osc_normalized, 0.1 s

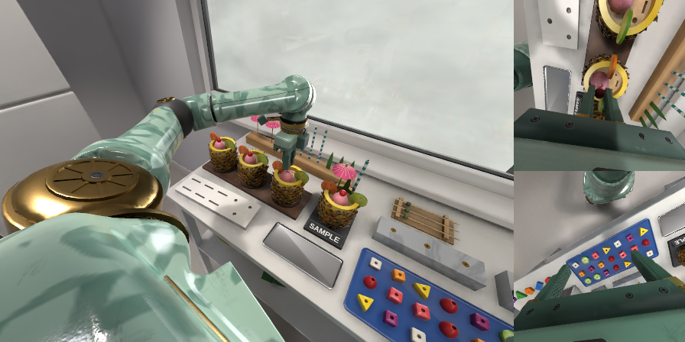R 375 -165 251, 0 1 -100, 0 100 1, 110. L 470 367 179, 1 -1 -100, 96 27 1, 17. Base. Head 52 42. Camera 108 65 569, 46 58 -68, 78 -62 0

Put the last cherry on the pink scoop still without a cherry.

[0.000, 0.000, 0.000, 0.000, 0.000, 0.000, -1.00, 0.000, 0.003, -0.039, 0.000, 0.000, 0.000, 0.73, 0.000, 0.000, 0.000, 0.000, 0.000]
